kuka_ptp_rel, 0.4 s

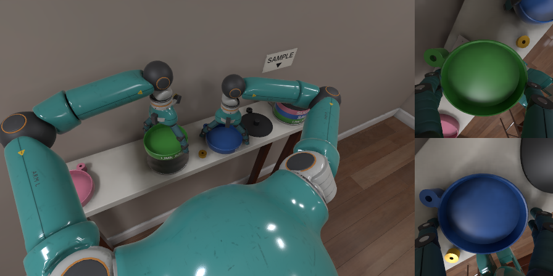R joints 84 80 -45 126 -86 97 11, 418 -241 15, 0 0 -100, -56 -83 0, 126, tips 0 -86 139, 12 86 140, -12 86 140. L joints 123 40 -68 101 -78 97 -60, 435 -21 98, 0 -1 -100, -87 -50 0, 126, tips 0 76 144, 12 -74 145, -12 -74 145. Torso joints 373. Base. Camera -36 116 651, 56 -35 -75, -47 -88 6

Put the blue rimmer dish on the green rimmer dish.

R: GRIP(122.2)
R: SET_thumb({thumb_x 0.0, thumb_y 3.2, thumb_z 0.1})
R: SET_index({index_x 0.0, index_y -3.8, index_z 1.8})
R: SET_middle({middle_x 0.0, middle_y -3.9, middle_z 1.9})
L: PTP_REL {A1 -4.37, A2 -0.71, A3 -2.68, A4 2.03, A5 -4.80, A6 -3.53, A7 0.75}
L: GRIP(118.0)
